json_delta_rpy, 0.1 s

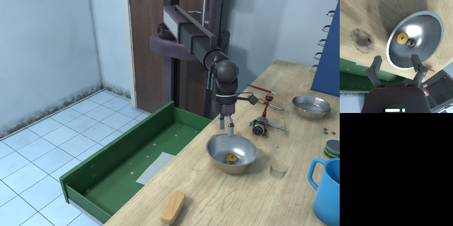R 632 617 882, 20 22 -95, 66 69 30, 63. Camera 1321 877 1395, -69 -49 -53, -58 82 0

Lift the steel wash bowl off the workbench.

{"arm": {"position": {"x": -0.1, "y": -0.1, "z": -9.6}}}
